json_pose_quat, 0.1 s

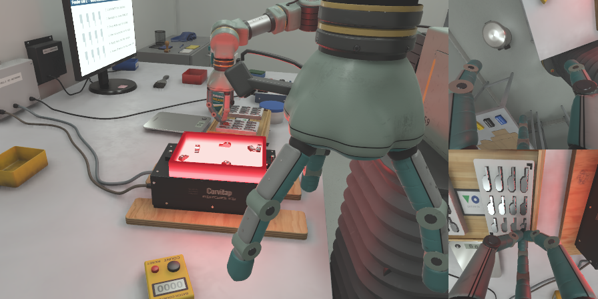R 528 -385 123, 2 1 -100, 61 79 2, 0, tips 0 -9 147, 6 5 147, -6 3 147. L 399 389 326, 0 0 -100, 0 -100 0, 142, tips 0 82 147, 71 -41 147, -71 -41 147. Base. Camera 477 626 517, 4 -89 -45, -100 -5 2
{"right": {"position": [0.528, -0.385, 0.123], "rotation": [0.007, 0.322, 0.947, 0.007], "gripper": 0.000, "thumb": [0.000, -0.009, 0.147], "index": [0.006, 0.005, 0.147], "middle": [-0.006, 0.003, 0.147]}, "left": {"position": [0.399, 0.389, 0.326], "rotation": [0.000, 1.000, 0.000, -0.001], "gripper": 0.142, "thumb": [0.000, 0.082, 0.147], "index": [0.071, -0.041, 0.147], "middle": [-0.071, -0.041, 0.147]}, "base": [0.000, 0.000, 0.000]}

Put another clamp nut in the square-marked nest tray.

{"right": {"position": [0.528, -0.383, 0.120], "rotation": [0.023, 0.288, 0.957, 0.013], "thumb": [0.000, -0.001, 0.143], "index": [-0.004, -0.002, 0.140], "middle": [0.004, -0.002, 0.141]}, "left": {"position": [0.398, 0.389, 0.327]}}
